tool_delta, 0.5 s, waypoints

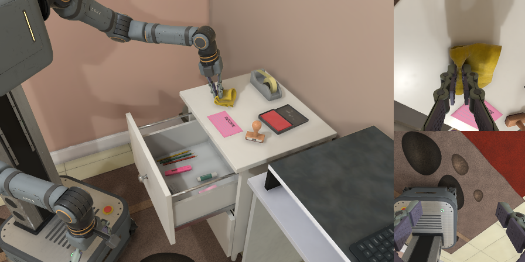R -282 864 462, 0 100 0, -41 0 -91, 106. L 76 751 1060, 24 97 -6, 94 -25 -24, 8. Camera 1048, 0 67 75, 100 0 0

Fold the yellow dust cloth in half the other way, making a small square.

R500500500 L501505490493500500496
